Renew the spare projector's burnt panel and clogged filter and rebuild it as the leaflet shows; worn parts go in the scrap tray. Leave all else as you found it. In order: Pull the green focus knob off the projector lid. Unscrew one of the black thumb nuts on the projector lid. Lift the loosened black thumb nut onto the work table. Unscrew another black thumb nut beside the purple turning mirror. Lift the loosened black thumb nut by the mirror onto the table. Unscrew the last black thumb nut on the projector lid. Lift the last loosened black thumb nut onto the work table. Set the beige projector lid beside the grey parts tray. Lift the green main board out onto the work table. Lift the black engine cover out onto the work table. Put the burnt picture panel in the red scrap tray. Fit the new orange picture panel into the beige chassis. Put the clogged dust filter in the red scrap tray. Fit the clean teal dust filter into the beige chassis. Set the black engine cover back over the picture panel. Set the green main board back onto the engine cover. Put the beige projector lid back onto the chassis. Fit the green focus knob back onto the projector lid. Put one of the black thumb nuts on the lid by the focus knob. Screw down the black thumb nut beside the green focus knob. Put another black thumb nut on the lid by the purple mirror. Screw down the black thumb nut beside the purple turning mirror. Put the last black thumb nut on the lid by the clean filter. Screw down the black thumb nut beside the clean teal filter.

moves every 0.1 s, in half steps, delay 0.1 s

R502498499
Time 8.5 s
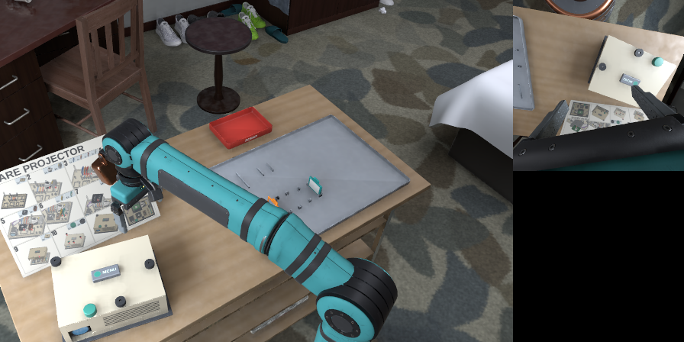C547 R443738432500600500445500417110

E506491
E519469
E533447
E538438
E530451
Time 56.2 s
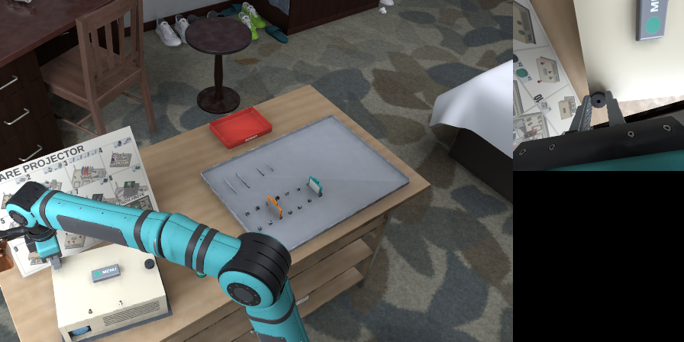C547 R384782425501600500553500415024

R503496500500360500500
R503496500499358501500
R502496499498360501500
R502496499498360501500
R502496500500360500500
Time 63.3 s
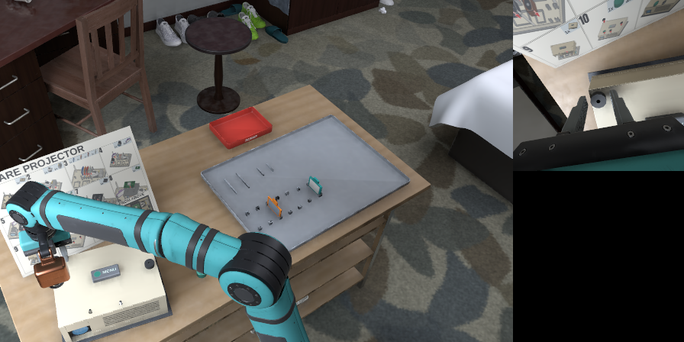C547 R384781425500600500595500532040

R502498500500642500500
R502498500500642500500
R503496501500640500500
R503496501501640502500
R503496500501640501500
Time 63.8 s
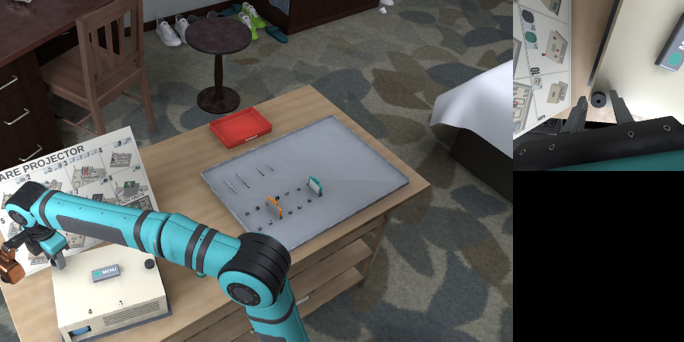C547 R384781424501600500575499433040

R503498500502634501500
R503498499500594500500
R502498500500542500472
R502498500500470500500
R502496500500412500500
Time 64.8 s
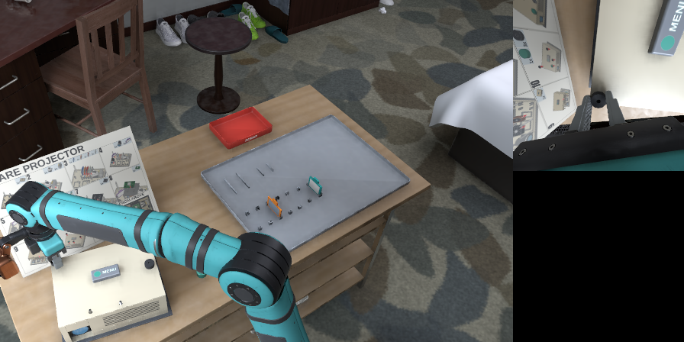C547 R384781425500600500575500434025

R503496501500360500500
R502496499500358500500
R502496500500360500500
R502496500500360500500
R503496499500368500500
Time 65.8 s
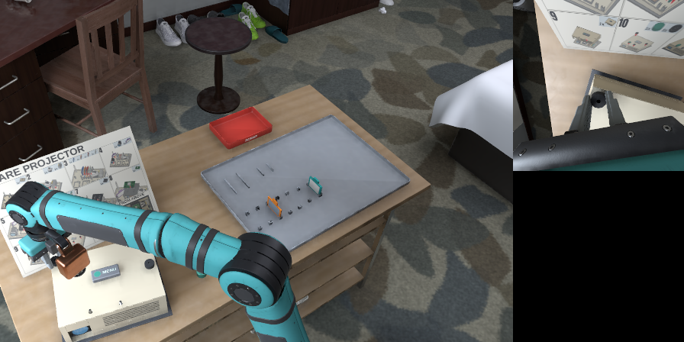C547 R384781425500600500564500577025

R503496500500638500500
R503496499500642500500
R503498499500642500500
R502498500500642502500
R502498500500640502500
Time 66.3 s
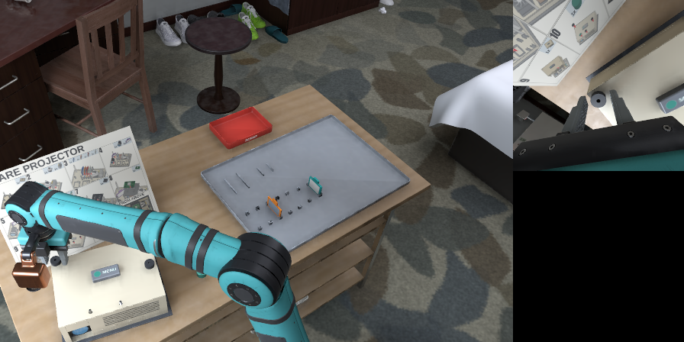C547 R384781424501600500599499490040

R503498501501640502500
R503498501500640500500
R503498500500640500500
R503496500500634500500
R503496499502594501500
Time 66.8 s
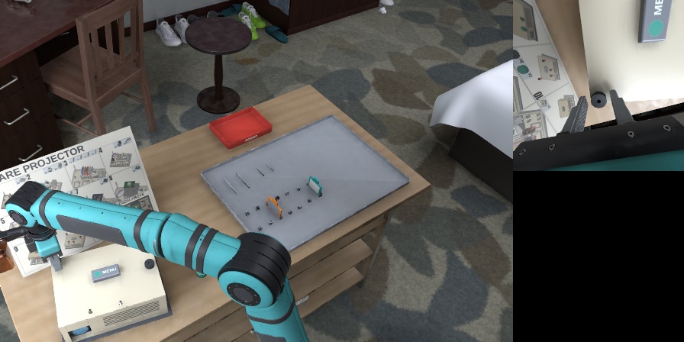C547 R384781425501600500541500409040

R502496499500542502472
R502498500500470502500
R502498500500412500500
R502498500500374500500
R502498500500360500500
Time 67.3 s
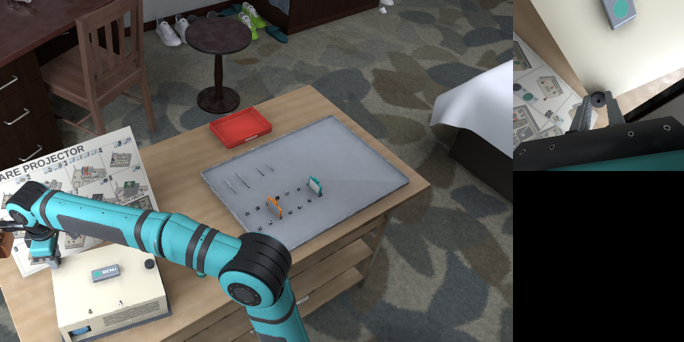C547 R384781425500600500522500402024

R503498499500358500500
R503498500500360500500
R503498500500360500500
R503498501500360500500
R502498499500358500500
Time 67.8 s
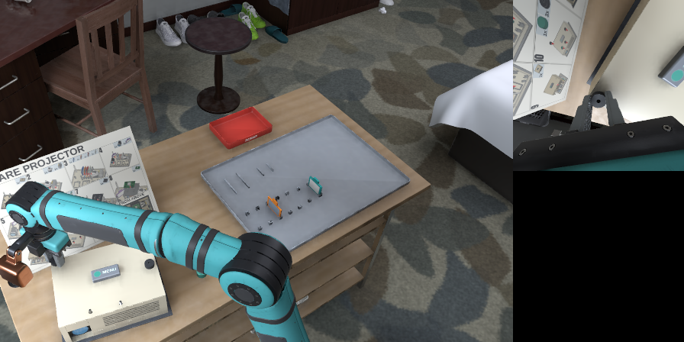C547 R384781425500600500595500469023

R502498500500360500500
R502498500500360500500
R503498499500368500500
R503498499500404500500
hold
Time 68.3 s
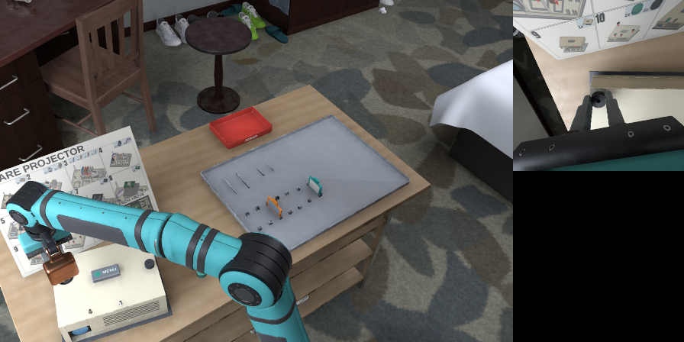C547 R384781425500600500575500566023

hold
hold
hold
R503498500500546500517
R503498500499592498500
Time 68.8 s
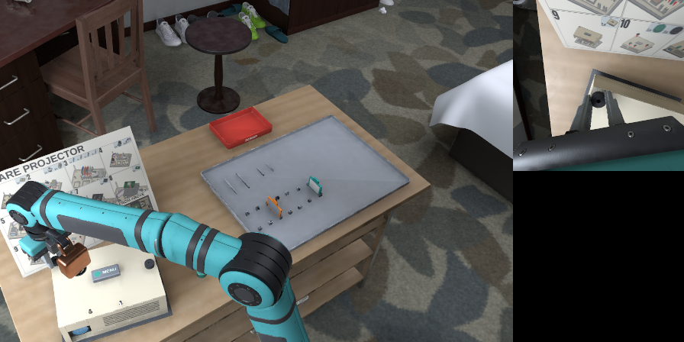C547 R384781425500600500560500580023

R503498500499628498500
R503498500500638500500
R503498499500640500500
R503496499500642500500
R504496500500642500500
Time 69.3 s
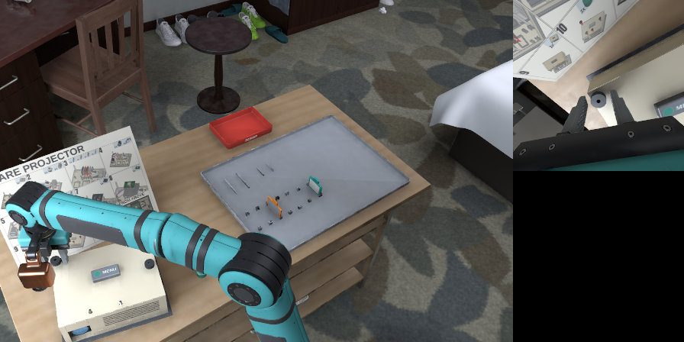C547 R384781424500600500600500501040

R502496500500642500500
R503498501500640500500
R503498501501640502500
R503498500501640501500
R503496500502634501500
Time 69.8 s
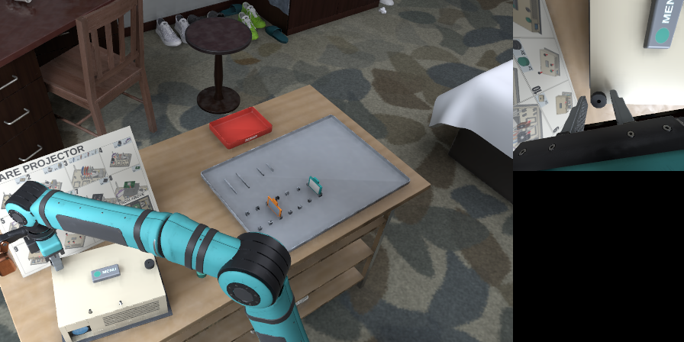C547 R384781425501600500551500414040

R503496499500594500500
R502498500500542500472
R502496500500470500500
R502496500500412502500
R502494500500374502500
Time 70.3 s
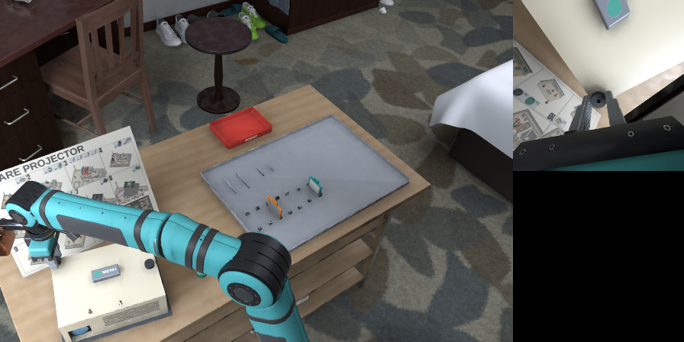C547 R384781425501600500514500401025

R502494500500362502500
R502494501500358500500
R503492500500358500500
R503492500500358500500
R502492499500360500500
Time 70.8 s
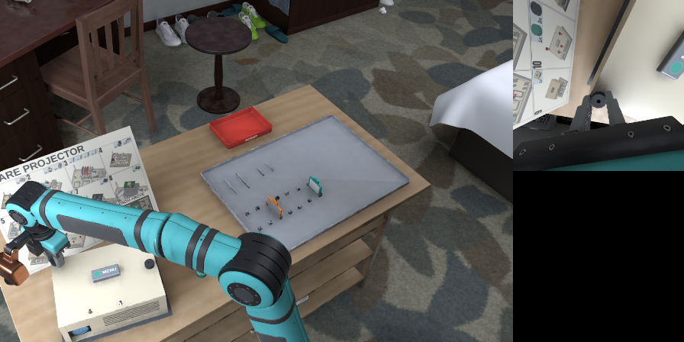C547 R384781425500600500592500460025

R502490499500360500500
R502490500500360500500
R504488500500360500500
R504488499500366500500
R503494499500406500500
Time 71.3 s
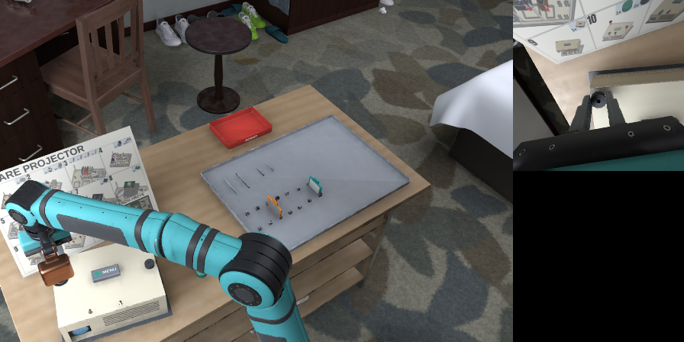C547 R384780425500600500581500558025

R503498500498450499500
hold
hold
hold
hold
R503476500
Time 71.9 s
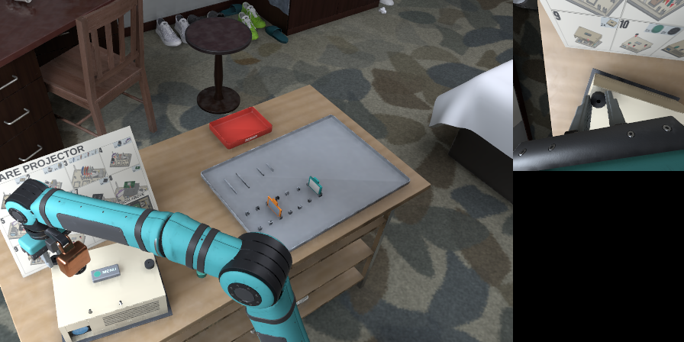C547 R384780425500600500559500581025

R506452501500504500500
R520418507500520500500
R539404516500540500500
R568420528500570500500
R590452538500594500500
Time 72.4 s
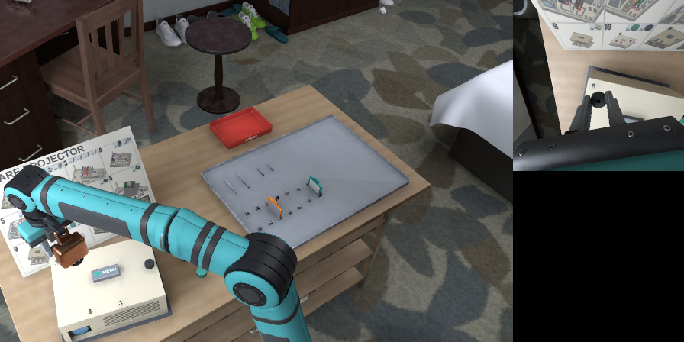C547 R388767426500600500570500572025

R603488545500610500500
R607506545501614498500
R609518546501614498500
R608520546500614498500
R609520545502614500500
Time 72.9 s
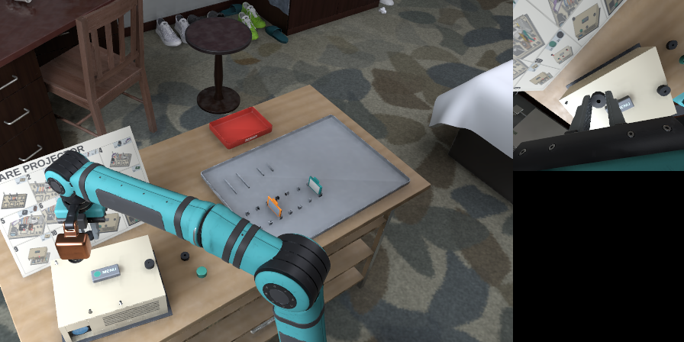C547 R409766435500600500600500500025

R608520545502614500500
R609522544502614499500
R607522546500616500500
R606522546500616500500
R607520544500616500500
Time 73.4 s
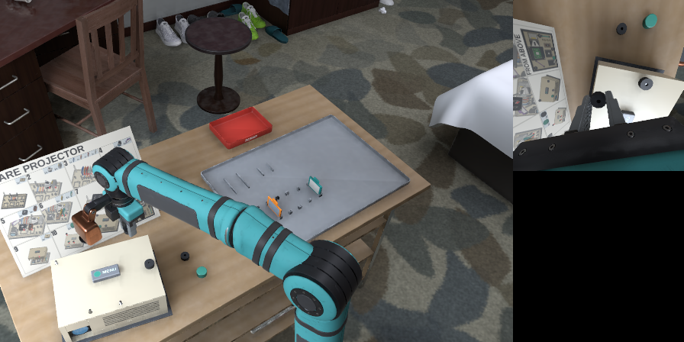C547 R432771445500600499565499424025

R607520543503614500500
R608520544503614499500
R608522544502614499500
R608524545502614498500
R607534544502614498500
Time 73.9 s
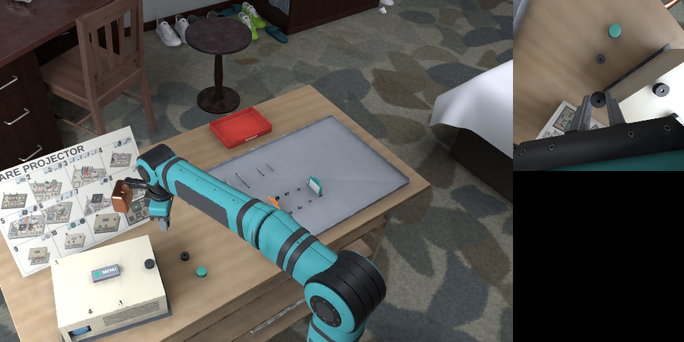C547 R454776455500600499486499401025

R602546542501612498500
R589574536502596499500
R570600529502576499500
R544616517502546499500
R523614508
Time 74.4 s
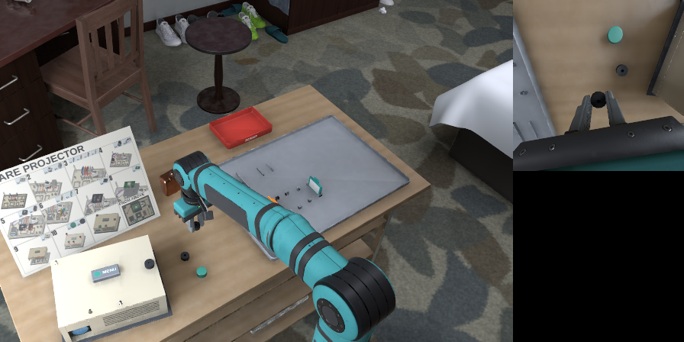C547 R473790463500600500424500435025

R507590501
R501560498
R501530498
hold
hold
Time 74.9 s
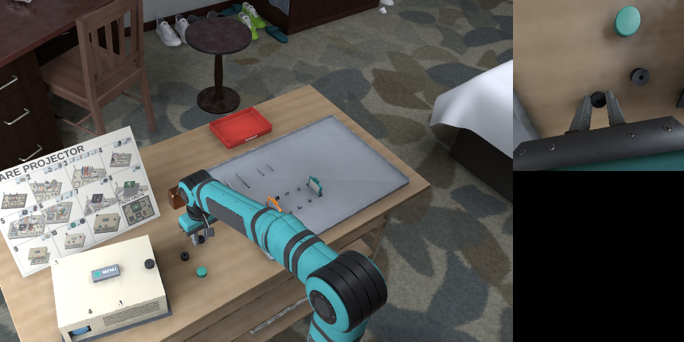C547 R475806464501600500421500439025

hold
R500498497500502500515
hold
hold
R501498498
R501480498
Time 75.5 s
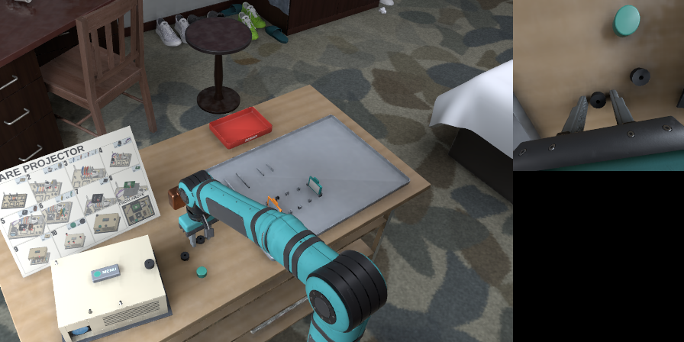C547 R475806464500600500420500440040

R501446498
R494414488500518500500
R480394473500548500500
R467398457500578500500
R458416446500598500500
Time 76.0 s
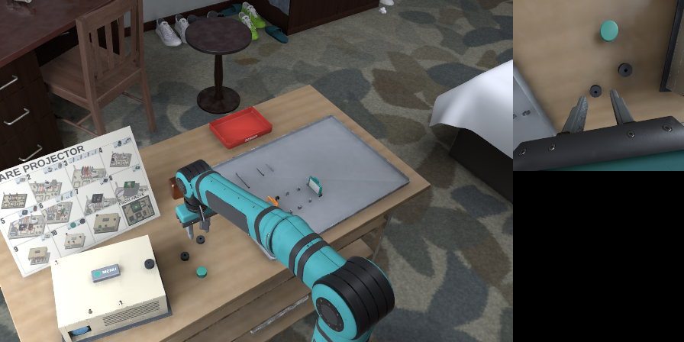C547 R473793461500600500412500453040

R456436441500608500500
R455452438500612500500
R455460437500612500500
R454466436500614500500
R455470436500614500500
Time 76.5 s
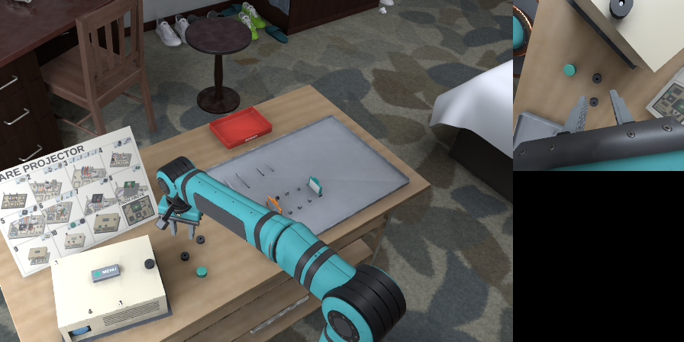C547 R464781449500600500405500530040

R455470436500614500500
R453470437498612501500
R454472439499612501500
R454476440499614502500
R455480438500614500500
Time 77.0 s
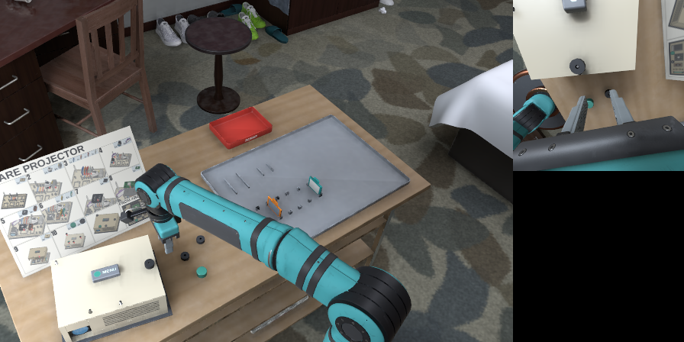C547 R454775436500600500459500591040

R459492443500606500500
R464510449498590500500
R474520464498564502500
R485518480498536500500
hold
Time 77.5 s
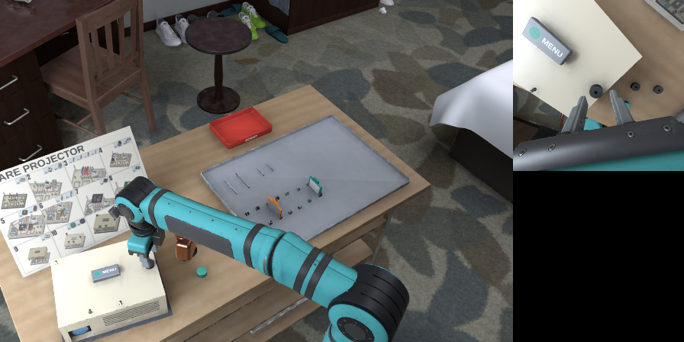C547 R446775425500600500524500597040

hold
hold
hold
R502518499
R501536502
R501536502
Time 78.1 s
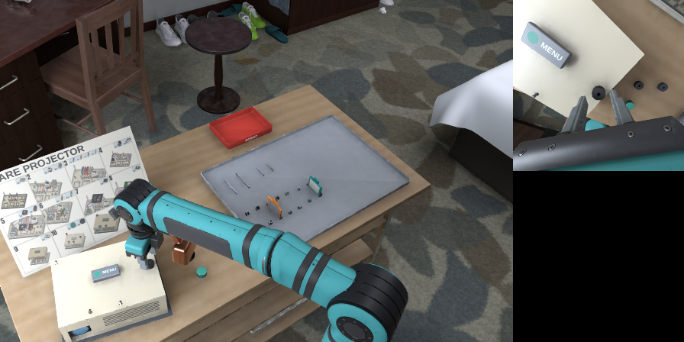C547 R445776425501600500528500596040

R500520500
R502504499501500502500
hold
hold
R502498499500500500472
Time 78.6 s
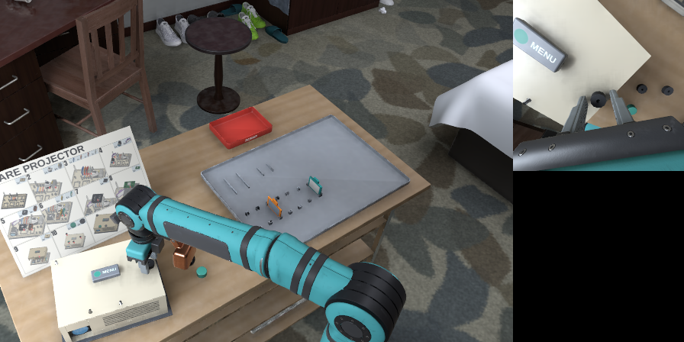C547 R445781425500600500528500596040

hold
hold
hold
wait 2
R502498499500456500500
R502498499500410500500
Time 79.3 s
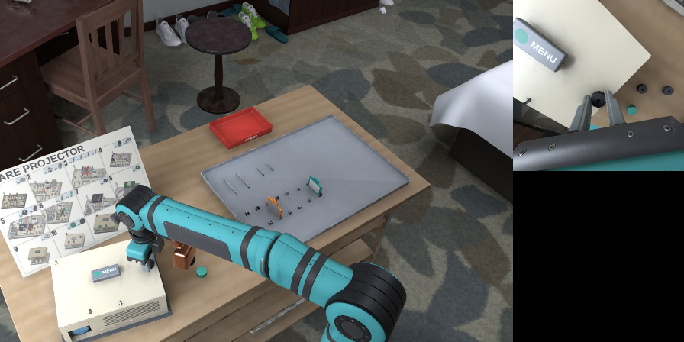C547 R445781425500600500527500596025

R502498500500372500500
R502498500500362500500
R502498500500362500500
R502496501500362500500
R502496501500362500500
